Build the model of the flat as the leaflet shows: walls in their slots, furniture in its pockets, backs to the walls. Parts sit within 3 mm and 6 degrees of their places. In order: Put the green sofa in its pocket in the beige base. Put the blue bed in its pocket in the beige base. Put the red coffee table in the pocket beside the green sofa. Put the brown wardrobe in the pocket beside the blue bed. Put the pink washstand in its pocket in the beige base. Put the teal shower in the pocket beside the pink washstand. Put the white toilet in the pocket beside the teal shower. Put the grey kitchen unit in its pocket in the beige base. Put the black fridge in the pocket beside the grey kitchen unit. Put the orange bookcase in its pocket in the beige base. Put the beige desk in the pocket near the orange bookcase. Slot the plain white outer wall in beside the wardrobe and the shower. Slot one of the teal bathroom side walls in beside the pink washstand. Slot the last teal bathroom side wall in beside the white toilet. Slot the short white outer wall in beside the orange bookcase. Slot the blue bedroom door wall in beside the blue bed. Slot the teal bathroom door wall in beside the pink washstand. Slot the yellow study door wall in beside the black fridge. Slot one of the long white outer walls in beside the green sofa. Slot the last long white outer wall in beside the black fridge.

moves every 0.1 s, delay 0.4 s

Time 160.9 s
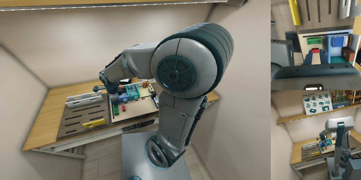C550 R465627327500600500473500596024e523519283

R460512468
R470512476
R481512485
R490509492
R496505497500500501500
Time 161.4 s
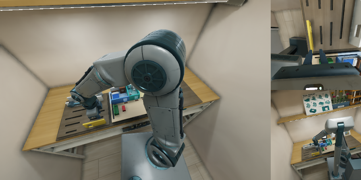C550 R439633306500600500473500596024e509523287

hold
R501500500
hold
hold
hold
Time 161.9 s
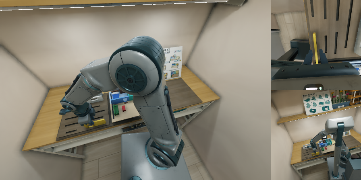C550 R435636302499600500473500596024e504525288

R500510500
R500519500
R500522500
R501517500
R501509500
R500503500
hold
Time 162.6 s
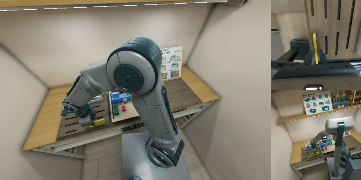C550 R435642303499600500473500596024e502526290

hold
R500500500500500500483
hold
hold
hold
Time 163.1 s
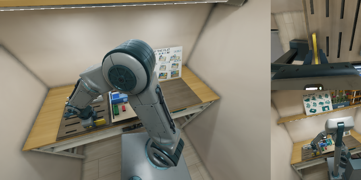C550 R435645303499600500473500596024e500527291

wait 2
R501494500
R501487501
R504477503
R510470507
R525465516
R540465525
